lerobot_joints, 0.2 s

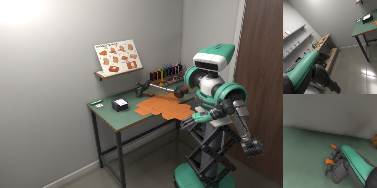R joints 7 40 37 75 13 -60 61, 408 -739 845, 41 1 -91, 3 -100 0, 4, tips 18 34 105, 19 61 107, 6 45 63, -10 43 56, -22 41 51. L joints 7 48 45 132 85 -96 -6, 369 342 1129, 24 -13 -96, -84 46 -27, 96, tips 15 12 123, 21 -106 124, 4 -106 125, -13 -107 122, -28 -104 102. Torso joints 274. Base. Camera 862 1133 1763, -24 -88 -42, -96 28 -4
{"right_j1.pos": 6.8, "right_j2.pos": 39.6, "right_j3.pos": 36.8, "right_j4.pos": 74.8, "right_j5.pos": 13.4, "right_j6.pos": -60.4, "right_j7.pos": 61.1, "right_grip.pos": 4, "right_thumb_x.pos": 17.8, "right_thumb_y.pos": 33.7, "right_thumb_z.pos": 105.3, "right_index_x.pos": 18.5, "right_index_y.pos": 60.8, "right_index_z.pos": 107.1, "right_middle_x.pos": 6.5, "right_middle_y.pos": 44.7, "right_middle_z.pos": 62.5, "right_ring_x.pos": -10.4, "right_ring_y.pos": 42.6, "right_ring_z.pos": 55.8, "right_little_x.pos": -21.8, "right_little_y.pos": 41.4, "right_little_z.pos": 50.7, "left_j1.pos": 7.2, "left_j2.pos": 47.5, "left_j3.pos": 44.5, "left_j4.pos": 132.2, "left_j5.pos": 84.9, "left_j6.pos": -96.4, "left_j7.pos": -6.5, "left_grip.pos": 100, "left_thumb_x.pos": 15.1, "left_thumb_y.pos": 12.0, "left_thumb_z.pos": 123.1, "left_index_x.pos": 21.1, "left_index_y.pos": -105.7, "left_index_z.pos": 124.2, "left_middle_x.pos": 4.0, "left_middle_y.pos": -106.2, "left_middle_z.pos": 125.3, "left_ring_x.pos": -12.5, "left_ring_y.pos": -106.9, "left_ring_z.pos": 121.5, "left_little_x.pos": -28.1, "left_little_y.pos": -104.4, "left_little_z.pos": 102.2, "t1.pos": 273.7, "forward.pos": 0.0, "left.pos": 0.0, "turn_left.pos": 0.0}

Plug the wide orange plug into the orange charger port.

{"right_j1.pos": 7.2, "right_j2.pos": 40.1, "right_j3.pos": 37.0, "right_j4.pos": 75.2, "right_j5.pos": 13.3, "right_j6.pos": -61.6, "right_j7.pos": 61.3, "right_grip.pos": 1, "right_thumb_x.pos": 17.9, "right_thumb_y.pos": 38.8, "right_thumb_z.pos": 103.4, "right_index_x.pos": 19.2, "right_index_y.pos": 55.2, "right_index_z.pos": 104.3, "right_middle_x.pos": 6.5, "right_middle_y.pos": 44.7, "right_middle_z.pos": 62.4, "right_ring_x.pos": -10.7, "right_ring_y.pos": 42.8, "right_ring_z.pos": 55.4, "right_little_x.pos": -21.1, "right_little_y.pos": 40.6, "right_little_z.pos": 51.5, "left_j1.pos": 7.2, "left_j2.pos": 47.5, "left_j3.pos": 44.6, "left_j4.pos": 132.2, "left_j5.pos": 84.9, "left_j6.pos": -96.4, "left_j7.pos": -6.5, "left_grip.pos": 100, "left_thumb_x.pos": 15.0, "left_thumb_y.pos": 12.0, "left_thumb_z.pos": 123.1, "left_index_x.pos": 21.1, "left_index_y.pos": -105.7, "left_index_z.pos": 124.2, "left_middle_x.pos": 4.0, "left_middle_y.pos": -106.2, "left_middle_z.pos": 125.3, "left_ring_x.pos": -12.6, "left_ring_y.pos": -106.9, "left_ring_z.pos": 121.5, "left_little_x.pos": -28.2, "left_little_y.pos": -104.4, "left_little_z.pos": 102.2, "t1.pos": 273.6, "forward.pos": 0.1, "left.pos": 0.0, "turn_left.pos": 0.0}
